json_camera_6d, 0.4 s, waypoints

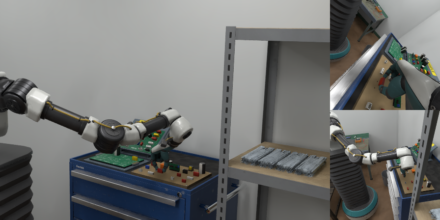R -18 247 1756, 5 94 33, -82 -15 55, 11, tips 15 30 124, 15 67 125, 6 44 70, -10 40 62, -21 39 56. Base. Camera 590, 3 -98 -18
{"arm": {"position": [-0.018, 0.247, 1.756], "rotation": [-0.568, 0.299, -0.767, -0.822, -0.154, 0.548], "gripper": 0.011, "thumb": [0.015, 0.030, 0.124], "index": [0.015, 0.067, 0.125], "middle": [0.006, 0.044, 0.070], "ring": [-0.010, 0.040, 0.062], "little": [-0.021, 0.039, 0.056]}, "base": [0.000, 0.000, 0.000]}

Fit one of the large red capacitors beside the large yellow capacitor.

{"arm": {"position": [-0.062, 0.220, 1.812], "rotation": [-0.568, 0.299, -0.767, -0.822, -0.155, 0.548], "gripper": 0.000, "thumb": [0.015, 0.035, 0.123], "index": [0.015, 0.062, 0.123], "middle": [0.006, 0.044, 0.066], "ring": [-0.010, 0.040, 0.059], "little": [-0.021, 0.040, 0.053]}, "base": [0.000, 0.000, 0.000]}
